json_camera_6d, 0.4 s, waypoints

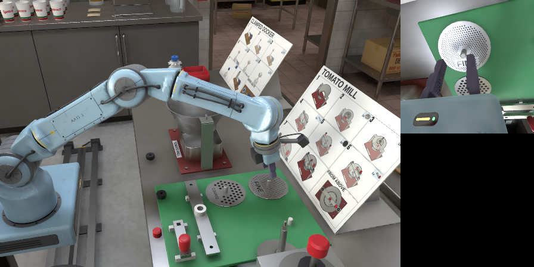R 195 105 953, 24 79 56, 25 51 -82, 37. Base. Camera 660, 0 -85 -53
{"arm": {"position": [0.195, 0.105, 0.953], "rotation": [0.936, -0.342, 0.078, 0.254, 0.509, -0.822], "gripper": 0.037}, "base": [0.000, 0.000, 0.000]}

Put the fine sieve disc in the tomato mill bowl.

{"arm": {"position": [0.193, 0.135, 0.975], "rotation": [0.936, -0.342, 0.078, 0.254, 0.509, -0.822], "gripper": 0.037}, "base": [0.000, 0.000, 0.000]}
